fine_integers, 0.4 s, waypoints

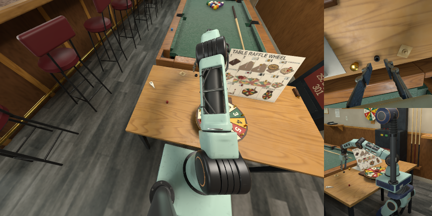R 755 38 69, 20 0 -98, -4 100 0, 44. Base. Camera -14 151 661, 50 12 -86, 24 -97 0
75545,3817,6877,-541,29416,-16,4438,0,0,0

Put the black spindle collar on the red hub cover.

75601,3505,2059,-535,29410,-16,4438,0,-5,0
